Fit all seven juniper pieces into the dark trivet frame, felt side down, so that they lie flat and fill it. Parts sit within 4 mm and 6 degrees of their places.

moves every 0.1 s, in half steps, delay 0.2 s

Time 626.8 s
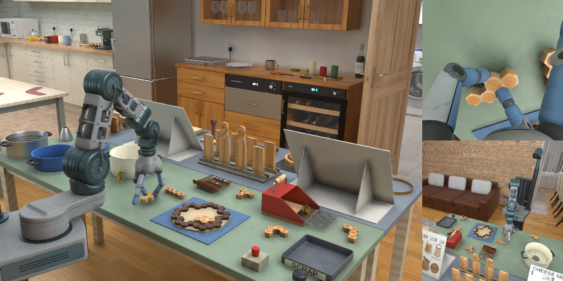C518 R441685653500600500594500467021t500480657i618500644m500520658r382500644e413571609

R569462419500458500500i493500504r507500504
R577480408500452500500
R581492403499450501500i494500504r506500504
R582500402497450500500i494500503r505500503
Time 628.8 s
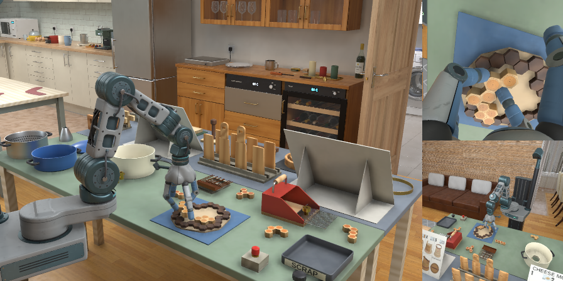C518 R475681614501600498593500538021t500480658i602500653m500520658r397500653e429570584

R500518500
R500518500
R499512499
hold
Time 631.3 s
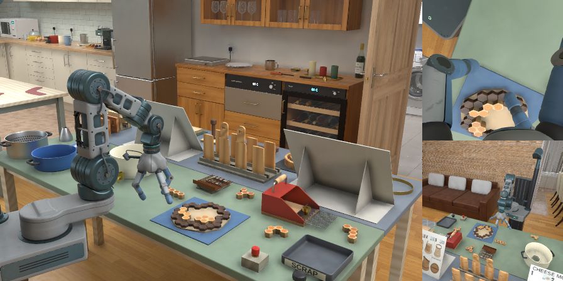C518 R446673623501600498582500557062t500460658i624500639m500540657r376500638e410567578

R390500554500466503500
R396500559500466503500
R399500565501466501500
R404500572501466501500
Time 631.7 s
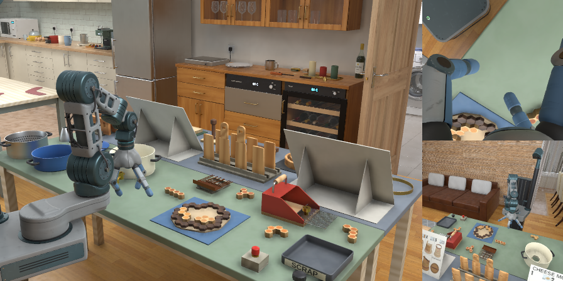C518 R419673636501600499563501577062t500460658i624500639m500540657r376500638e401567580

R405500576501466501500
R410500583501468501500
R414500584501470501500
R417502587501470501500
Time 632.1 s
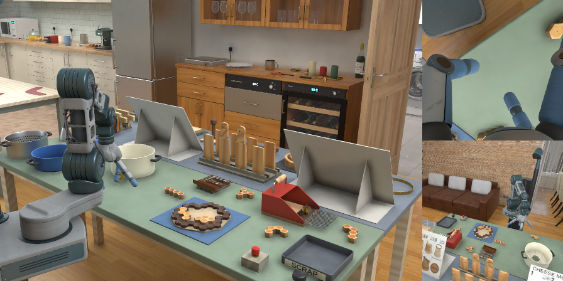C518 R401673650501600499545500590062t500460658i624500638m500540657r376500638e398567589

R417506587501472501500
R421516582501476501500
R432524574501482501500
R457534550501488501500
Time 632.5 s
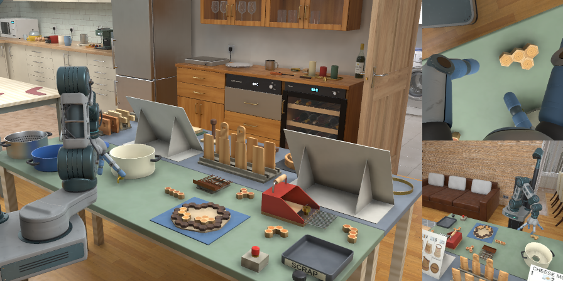C518 R383674669500600499524501597062t500460658i624500638m500540657r376500638e391568608

R478540526
R495526509
R499508501503500500500
hold
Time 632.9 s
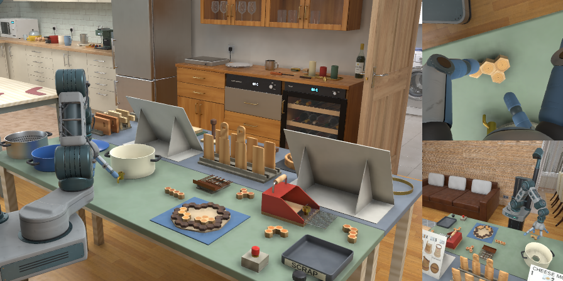C518 R374682678500600499517501599062t500460658i624500638m500540657r376500638e384573622

hold
R500516500
R500532500
R499534499
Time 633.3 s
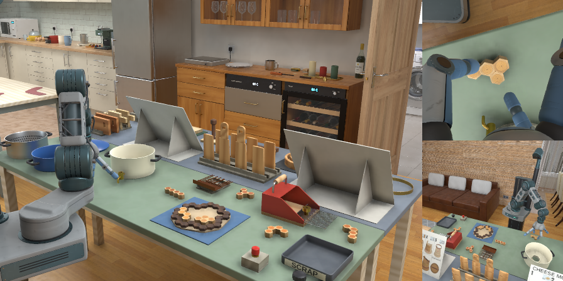C518 R374682678500600500517500599062t500460658i624500638m500540657r376500638e384573622

R500526497
R501514499
hold
hold
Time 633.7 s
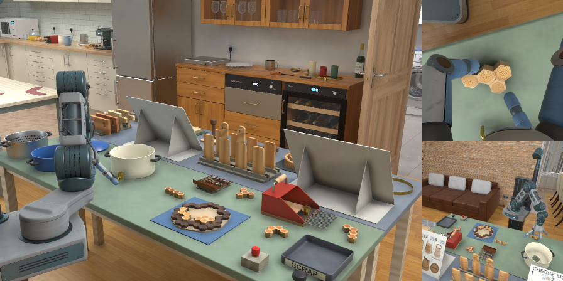C518 R374689678500600500517500599062t500460658i624500638m500540657r376500638e383575626

hold
R500500500t500506499m500496500
R500502500
Rt500506499m500496500
Rt500505500m500496500
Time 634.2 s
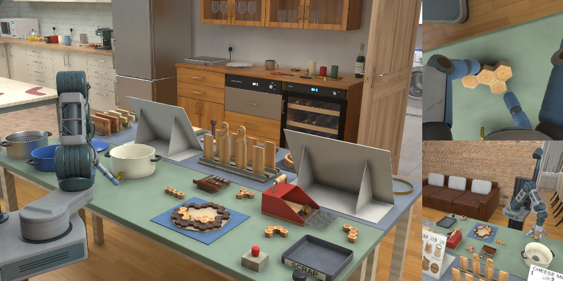C518 R374689678500600500517500599057t500463658i624500638m500539657r376500638e383575626

Rm500496500
Rt500504500m500496500
R500498500t500501499m500496499
R500492500t500504498i496500503m500492497r504500503
R500482500i493500506r507500506
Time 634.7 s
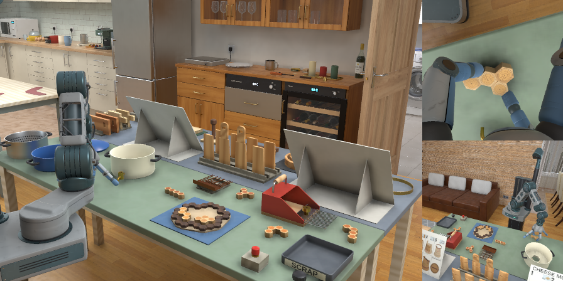C518 R374689678500600500517500599048t500468658i624500638m500535658r376500638e383575626

R500466500500504500500t500505499m500492498
R503448497500510500500i493500505r507500505
R514424491500526500500i493500505r507500505
R529408483500542500500i493500505r507500505
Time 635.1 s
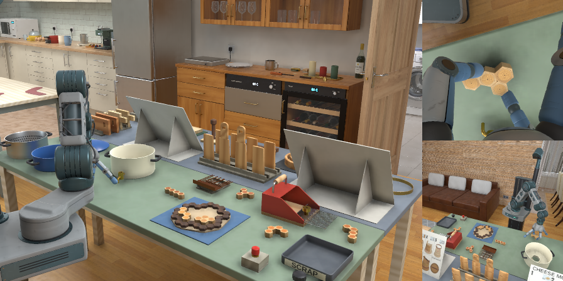C518 R374685678500600500518500598047t500468657i618500643m500534657r382500643e384574624

R557414465500556500500i493500505r507500505
R583432448499566501500i493500505r507500505
R601454438499572501500i494500504r507500504
R606470435497576500500
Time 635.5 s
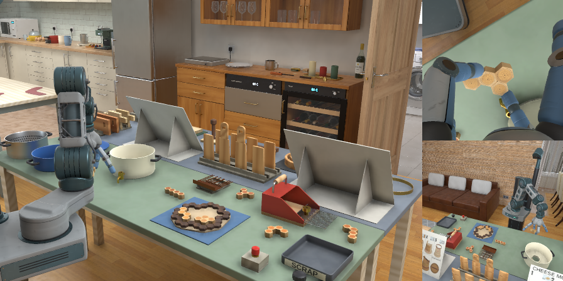C518 R383666673500600501551499586047t500468657i609500650m500534657r391500649e390568606

R608484433497582500500
R609492432499586499500r502500501
R609498432499586499500
R608500433499586499500
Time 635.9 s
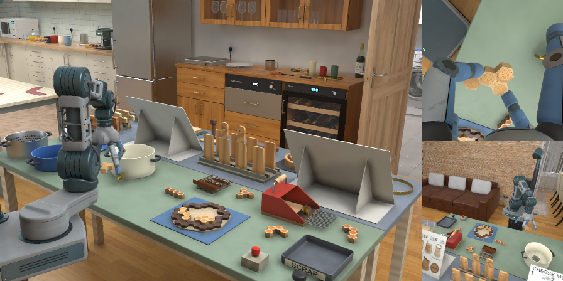C518 R403660661499600500586500551047t500468657i605500652m500534657r396500653e394567594

R606500435499588499500
R605500433499588499500
R606500435500586500500
R606500435500586500500
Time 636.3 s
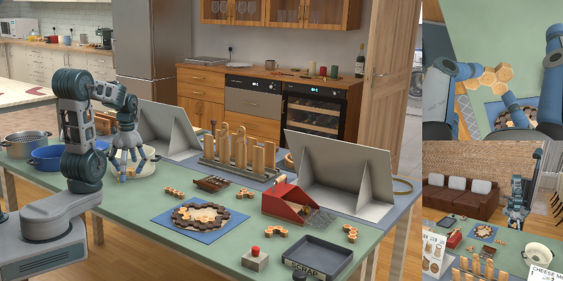C518 R426660646500600500599500487047t500468657i605500653m500534657r397500653e397567586

R606500435499586499500
R608502433499584499500
R608506433499580499500
R608512433499576499500
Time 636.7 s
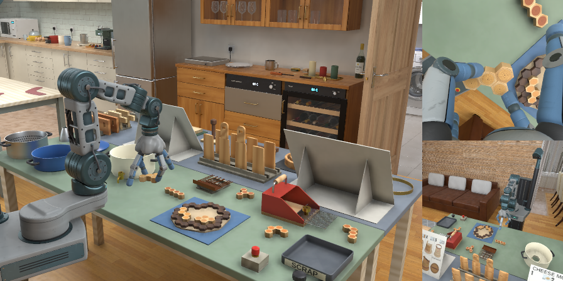C518 R449660632499600500570501429047t500468657i605500653m500534657r397500653e402567586

R605520436500570497500
R599534439500564497500
R583554448499556499500
R561572464499546499500
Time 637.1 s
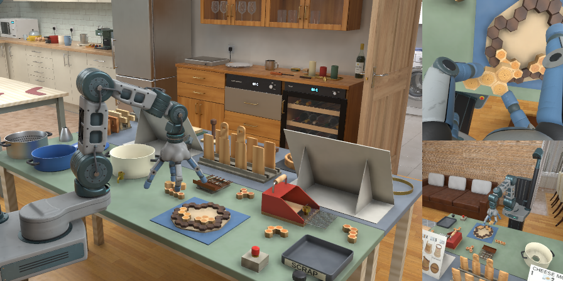C518 R473663617499600500519500402047t500468657i605500653m500534657r397500653e415568588

R530568482500526497500
R508554494500508497500
R499530501501500499500
R499510504501500499500
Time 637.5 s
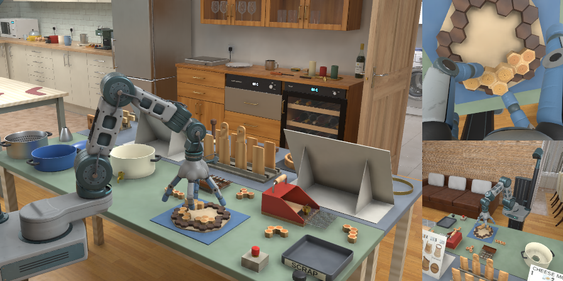C518 R486676608499600500485499401047t500468657i605500653m500534657r397500653e430571589

R499500501
hold
hold
hold
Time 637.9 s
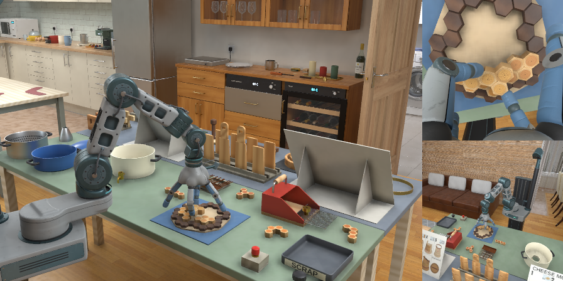C518 R486680609500600500484500401047t500468657i605500653m500534657r397500653e431572590

R497502503
R494504503499500499500
R496506502
R499506501
R500510500
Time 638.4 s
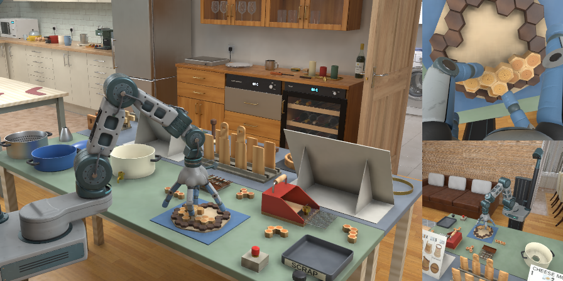C518 R486681609500600500484500401047t500468657i605500653m500534658r397500653e431572590

R500514500
R500518500
R500518500
R500510500
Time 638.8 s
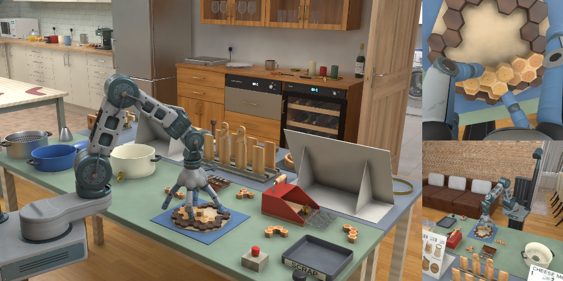C518 R485683609500600499484500401047t500468657i605500653m500534658r397500653e432573591

hold
hold
R500502500t500504499m500494498
Rt500501500m500498500
R500502500t500499500m500501500
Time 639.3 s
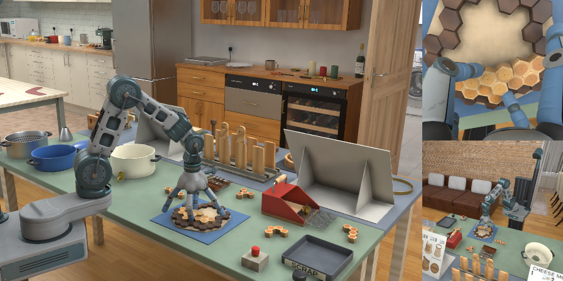C518 R485685609501600500484500401047t500468657i605500653m500534658r397500653e433573591

Rt500497500m500503500
Rt500495500m500505500
hold
Rt500497500i509500494m500502500r490500494
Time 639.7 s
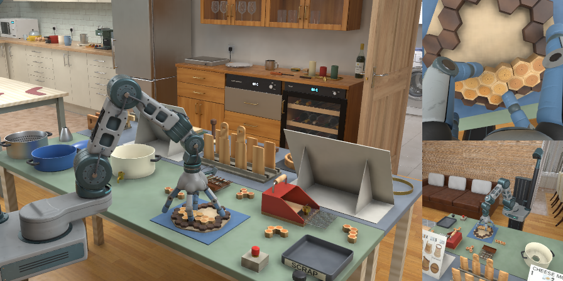C518 R485686609501600500484500401052t500466658i605500653m500536658r397500653e434573591

R500496500t500498500i512500492r486500491
R500484500i515500489r484500489e504482493
R500468500r488500491e505464494
R501458499i507500494r491500493e501456499
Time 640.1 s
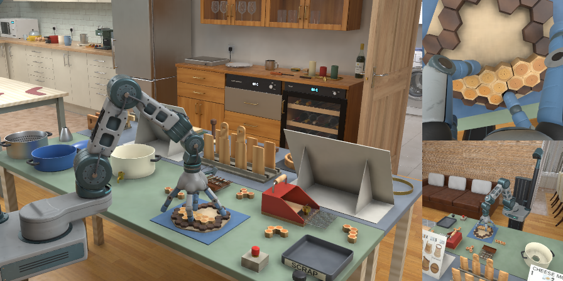C518 R485685609501600500484500401059t500462658i611500649m500539658r390500649e433573591

R500458500i505500496e500458500
R500466500r497500497e501464501
R500482500i502500498e503480500
R500496500e500496500
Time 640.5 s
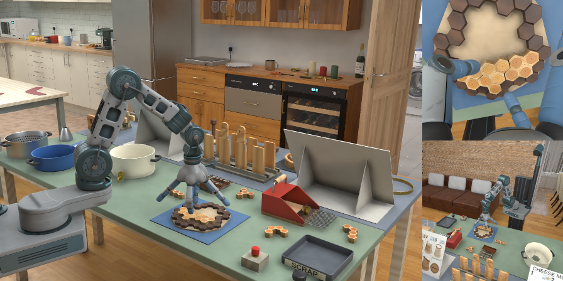C518 R486677609501600500484500401059t500461658i622500640m500539658r377500639e434565591

Ri501500499
hold
hold
R499480499505486491500t500504500m500496500
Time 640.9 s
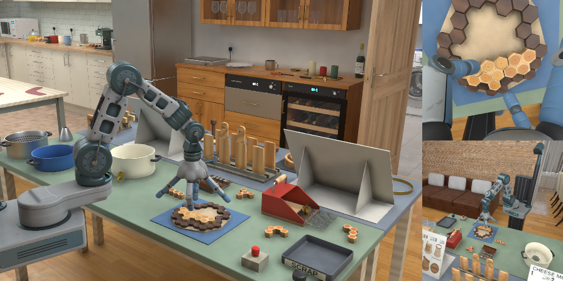C518 R486675609501600500484500401059t500461658i623500639m500539658r376500638e434563591

R497458500509470481500t500513500m500487500
R499444499509454470500m500487500
R500444500507442460500
R506446503504436455500t500504498i499500501m500493497r501500501
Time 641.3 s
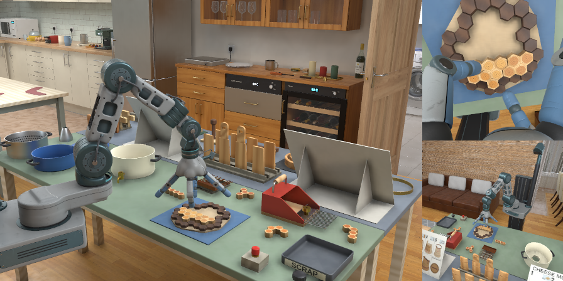C518 R486671609507600503495504400050t500466658i624500638m500535658r376500638e428560588

R512450505501436452500t500503500i500500499m500496500r500500499
R516466506497450459500t500503499i499500500m500495498r501500500
R516480509494464468500t500504499i495500504m500493498r505500504
R516486509493470472500t500501500i501500500m500499500r499500500
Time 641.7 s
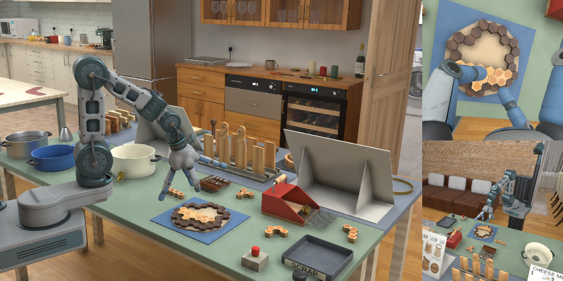C518 R488659610535592516541501409030t500475657i623500639m500524657r377500639e410556579

R519488509495472473500t500499501m500502502e486500509
R523490510493472472500e489498541
R525498515490472469500m500502501r499500499e498498555
R526500513490472466500e510500545
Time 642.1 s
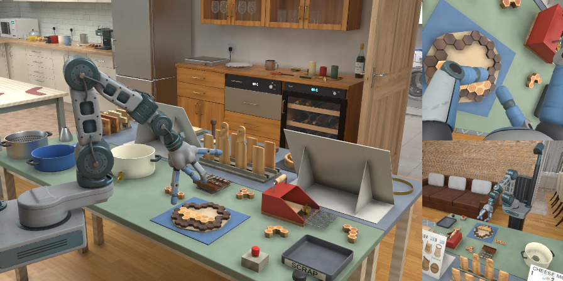C518 R492655612550583524561485422025t500477657i623500639m500521656r377500639e405556578

R530502511490472466500e525502529
R536504514489474468500e540504518
R535508516489480474500e544508511
R522506509494490483500
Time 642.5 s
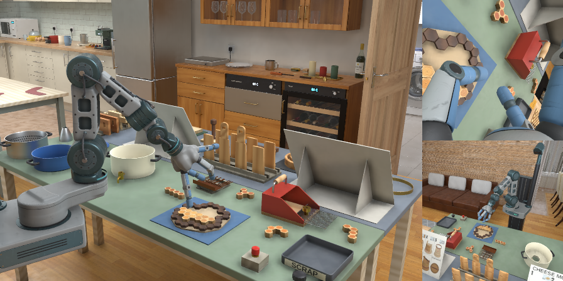C518 R498654615563571530570464439028t500477657i624500638m500523658r376500638e407556587

hold
hold
hold
B500500498
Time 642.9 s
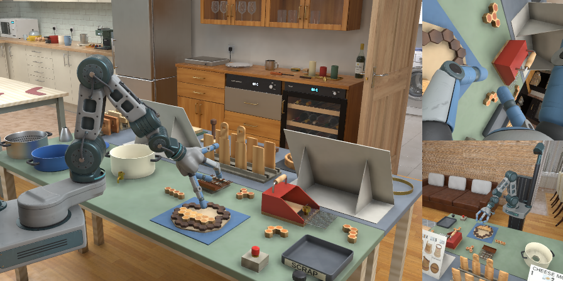C518 R503655618569564533570452447028t500477657i624500638m500523658r376500638e414557588

B500500490
B500500477
R501500499 B500500462
R501500496 B500500449
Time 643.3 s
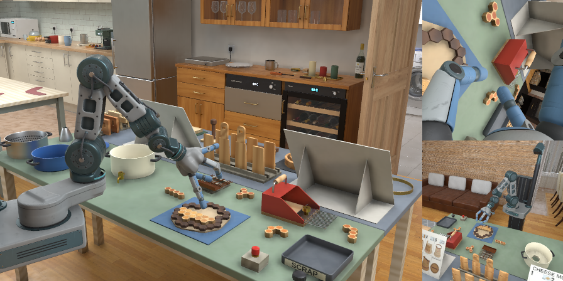C518 R504655615570564532569452446028t500477657i624500638m500523658r376500638e415557587

B500500439
B500500433
B500500430
B500500429
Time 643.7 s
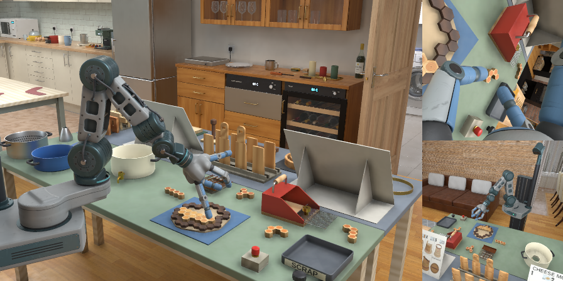C518 R513655590574564520559452435028t500477657i624500638m500523658r376500638e421557576

B500500431
B500500437
B500500446
B500500456
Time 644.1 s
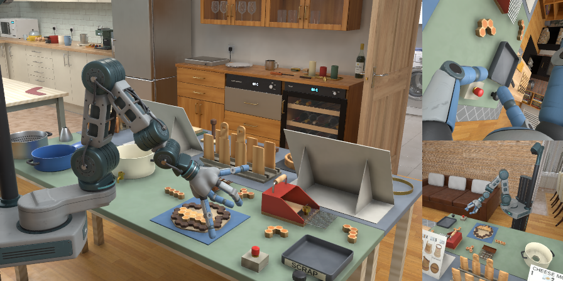C518 R519655560576564505546452425028t500477657i624500638m500523658r376500638e425557566

B500500469
B500500483
R502500504 B502500495
B510500498
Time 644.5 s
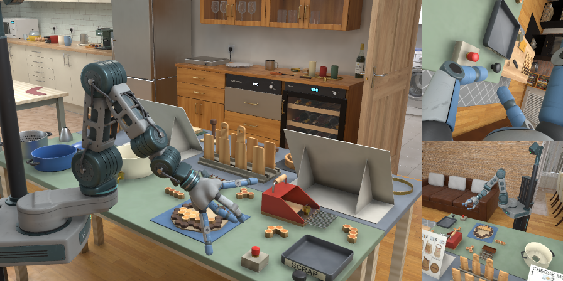C518 R519655537576564494534452419028t500477657i624500638m500523658r376500638e427557556

R501500501 B521500494
B533500489
B543499485
B551499482
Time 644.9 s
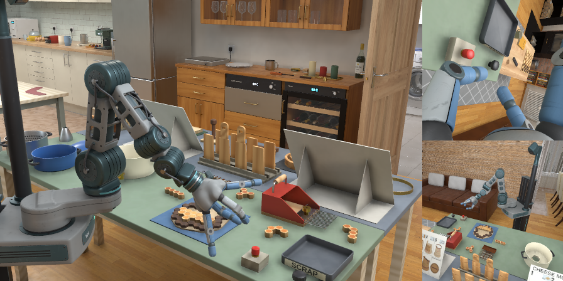C518 R523655536576564493533452419028t500477657i624500638m500523658r376500638e432557557

B556499481
B561499480
B563499479
B563499479
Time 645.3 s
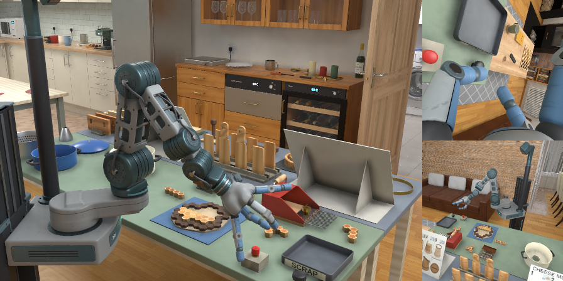C518 R545655529576564489529452417028t500477657i624500638m500523658r376500638e454557554

R499500499 B561499480
B556499481
R500500500 B549499484
B541499487
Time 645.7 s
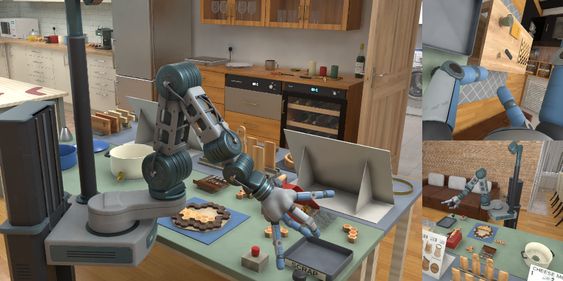C518 R571655518575564484524452416028t500477657i624500638m500523658r376500638e482557549

B531499490
B520500494
B508500499
hold
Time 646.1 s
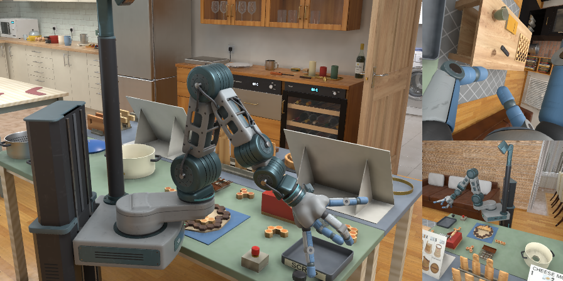C518 R589655509574565481520452415028t500477657i624500638m500523658r376500638e503557544

hold
hold
hold
hold
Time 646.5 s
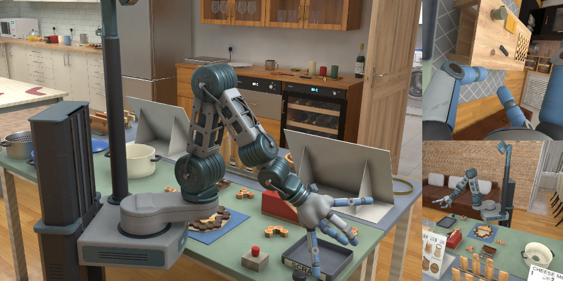C518 R590655509574564481520452415028t500477657i624500638m500523658r376500638e503557544

R488500527490490507500
R477502558481480515500e475496556
R468502582467464527500e468498579
R464504589456448536500e462498585
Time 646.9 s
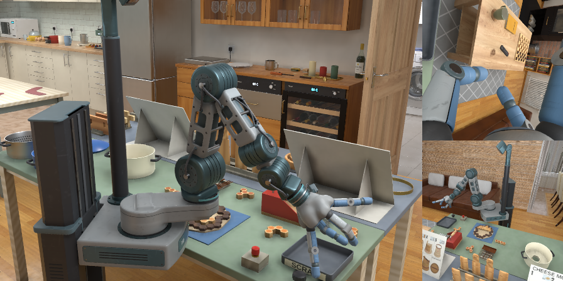C518 R589655510573565481523450417028t500477657i624500638m500523658r376500638e502557546

R465504588453440539500e464500578
R467502583453436539500e467502568
R469502581456432539500e472500553
R471502576461428540500
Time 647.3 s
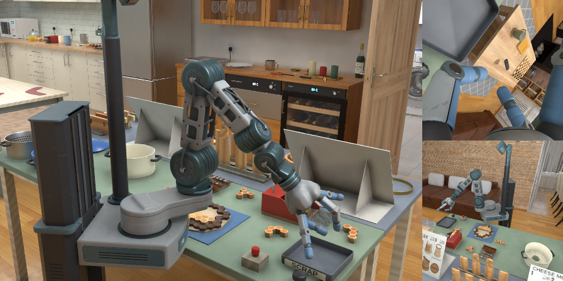C518 R582656529563576484560439448028t500477657i624500638m500523658r376500638e494557563

R472502572463426540500
R475504572466426537500
R473504573472424534500
R473504573476420535500
